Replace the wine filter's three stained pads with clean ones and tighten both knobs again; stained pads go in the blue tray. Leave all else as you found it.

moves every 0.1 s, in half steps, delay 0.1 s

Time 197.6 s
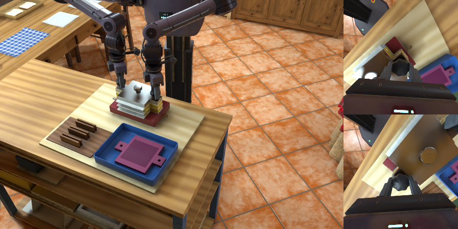C541 R440726560500600500514500401042e385632602 L480726539500600500514500401042e546625558

R505500503500610500500 L504498502500608500500
R505500503500610500500 L503498500500610500500e479470519
R505500503500610500500e500506497 L503498500500608500500
R505500503500608500500 L503498500500608500500
R505500503500608500500e505492496 L503498500500608500500
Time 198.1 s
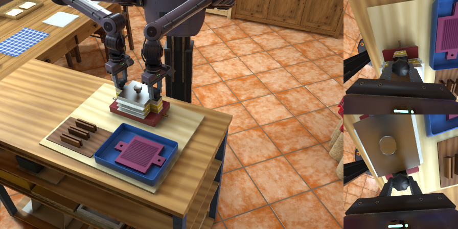C541 R440726560500600500423500437042e384635602 L480726539500600500422500437042e542617563

R507500505500610500500 L504498499500608500500
R507500505500610500500e502500496 L504498499500610500500e488492510
R507500505500610500500e502504496 L503498500500608500500e494502502
R507500505500610500500e500508497 L503498500500608500500e496506498
R507500505500610500500e505494496 L503498500500608500500e496506498
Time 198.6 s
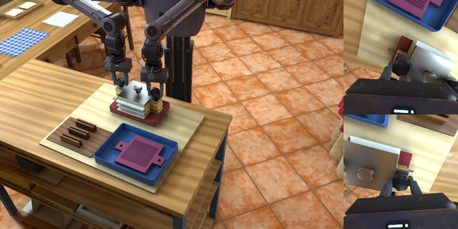C541 R440726560500600500406500535042e384634602 L480726539500600500406500535042e540614565

R507500505500608500500e506490495 L503498500500608500500e493502501
R508500504500608500500e502502496 L503498500500610500500e491500502
R508500504500610500500e501508494 L503498500500608500500e494504499
R508500504500610500500e501510494 L503498500500608500500e494504499
R508500504500610500500e502500496 L503498500500608500500e493502501
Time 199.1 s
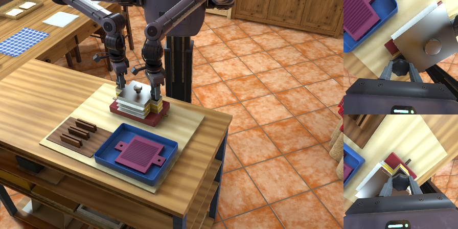C541 R439726560500600500481500598042e384634602 L480726539500600500482500598042e540614565

R508500504500610500500e505492496 L503498500500608500500e491502502
R508500504500608500500e503498497 L503498500500608500500e494504499
R508500504500608500500e500506497 L503498500500608500500e496508495
R508500504500610500500e499510496 L503498500500608500500e497506497
R507500502500608500500e500506497 L503498500500608500500e490500503
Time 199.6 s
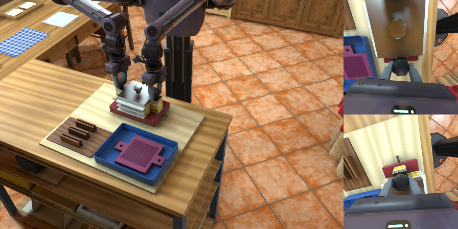C541 R440726560500600500575500566042e385634602 L480726539500600500575500566042e540614565

R507500502500602500500e505492496 L503498500500600500500
R507500502500588500512 L503498500500586500512
R507500502500552500500 L504498502500552500500
R507500502500518500500 L504498502500518500500
hold
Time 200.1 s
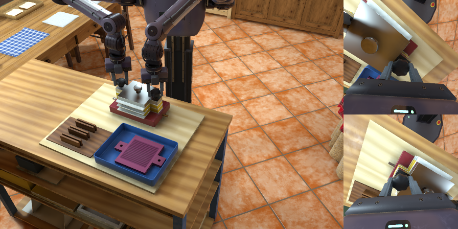C541 R440726560500600500599500511054e385634601 L480726539500600500600500510042e538611568

hold
hold
hold
hold
hold
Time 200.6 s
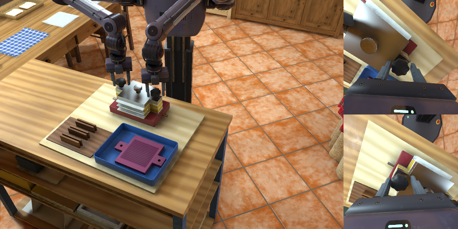C541 R440726560500600500599500510054e385634601 L480726539500600500599500510054e537611568

hold
R504498502500456500500e505492496 L503500500500454500500
R503498503500410500500 L501500502500408500500
R503498500500392500500e507486497 L503498503500394500500
R503498500500392500500 L503498503500392500500
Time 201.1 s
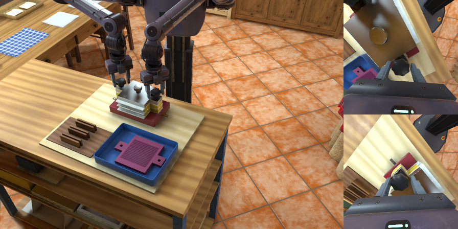C541 R440726560500600500580500560054e385632601 L480726539500600500580500560054e540615564

R501496502500392500500 L501498502500392500500
R503498503500392500500e503492497 L503500503500392500500
R503500503500392500500 L503500503498392501500
R503498503500392500500e507486497 L501498502498392501500
R501498502500392500500 L501498502500394500500
